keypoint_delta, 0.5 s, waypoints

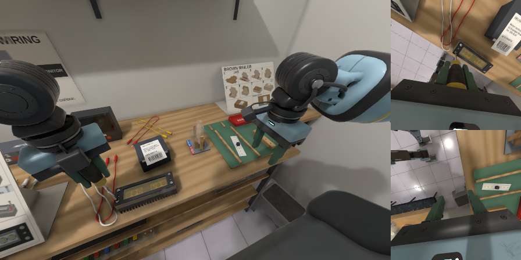R 195 282 248, 0 100 0, -35 0 93, 55. L -234 279 168, 0 100 0, 74 0 67, 29. Base. Head -21 39. Camera 473, 0 63 78, 100 0 0

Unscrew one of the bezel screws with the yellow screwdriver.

R500500500 L498502499457500486544500514 B500500500
